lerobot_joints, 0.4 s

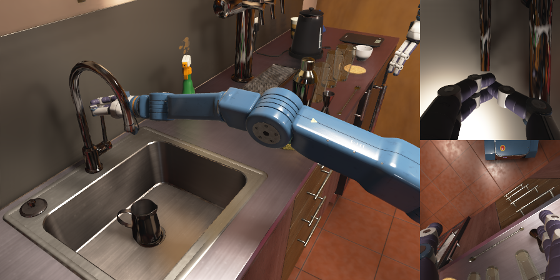R joints 161 0 84 0 -76 -90, 546 -225 1132, 0 0 -100, 0 100 0, 126, tips 0 -75 146, 12 74 147, -12 74 147. L joints 117 40 39 -131 -13 21, 755 759 1094, 71 67 -20, -67 74 11, 0, tips 0 6 142, 12 -1 145, -12 -2 145. Torso joints 665. Camera -187 785 1566, 77 -31 -56, -38 -92 -1
{"right_j1.pos": 160.7, "right_j2.pos": 0.0, "right_j3.pos": 84.2, "right_j4.pos": 0.0, "right_j5.pos": -75.5, "right_j6.pos": -90.0, "right_grip.pos": 100, "right_thumb_x.pos": 0.0, "right_thumb_y.pos": -74.9, "right_thumb_z.pos": 145.6, "right_index_x.pos": 11.5, "right_index_y.pos": 73.6, "right_index_z.pos": 146.7, "right_middle_x.pos": -11.5, "right_middle_y.pos": 73.6, "right_middle_z.pos": 146.7, "left_j1.pos": 117.2, "left_j2.pos": 39.8, "left_j3.pos": 38.7, "left_j4.pos": -131.4, "left_j5.pos": -12.6, "left_j6.pos": 20.9, "left_grip.pos": 0, "left_thumb_x.pos": 0.0, "left_thumb_y.pos": 5.6, "left_thumb_z.pos": 142.1, "left_index_x.pos": 11.5, "left_index_y.pos": -1.2, "left_index_z.pos": 145.4, "left_middle_x.pos": -11.5, "left_middle_y.pos": -2.2, "left_middle_z.pos": 145.2, "t1.pos": 665.3}

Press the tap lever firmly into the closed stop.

{"right_j1.pos": 160.6, "right_j2.pos": 0.0, "right_j3.pos": 84.1, "right_j4.pos": 0.0, "right_j5.pos": -75.6, "right_j6.pos": -90.0, "right_grip.pos": 100, "right_thumb_x.pos": 0.0, "right_thumb_y.pos": -74.9, "right_thumb_z.pos": 145.6, "right_index_x.pos": 11.5, "right_index_y.pos": 73.6, "right_index_z.pos": 146.8, "right_middle_x.pos": -11.5, "right_middle_y.pos": 73.6, "right_middle_z.pos": 146.8, "left_j1.pos": 113.0, "left_j2.pos": 39.7, "left_j3.pos": 38.7, "left_j4.pos": -145.8, "left_j5.pos": -14.2, "left_j6.pos": 38.0, "left_grip.pos": 0, "left_thumb_x.pos": 0.0, "left_thumb_y.pos": 8.0, "left_thumb_z.pos": 143.1, "left_index_x.pos": 11.5, "left_index_y.pos": -2.1, "left_index_z.pos": 145.8, "left_middle_x.pos": -11.5, "left_middle_y.pos": -3.7, "left_middle_z.pos": 145.7, "t1.pos": 665.3}
